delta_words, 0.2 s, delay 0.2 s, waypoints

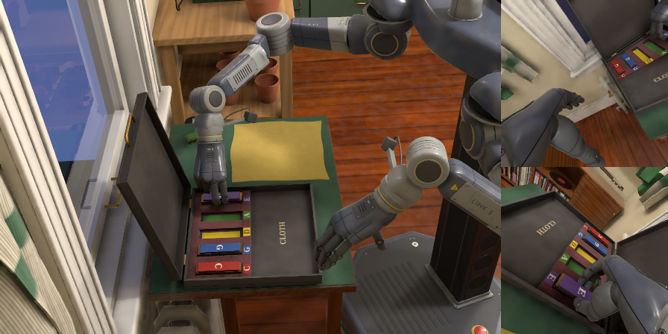R -138 1056 1110, 1 100 0, 1 -1 -100, 21, tips 15 28 124, 24 64 125, 6 63 125, -10 42 56, -22 42 51. L 132 888 771, 0 100 0, 99 0 15, 96, tips 15 12 123, 21 -106 124, 4 -106 125, -13 -107 122, -28 -104 102. Base. Camera 1092, -4 66 75, 100 6 0

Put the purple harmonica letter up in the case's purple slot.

R down 5 cw 1 close 14t501513496i499495499m500493497r500500501l500500500 L right 1 tipaway 0 B500500500
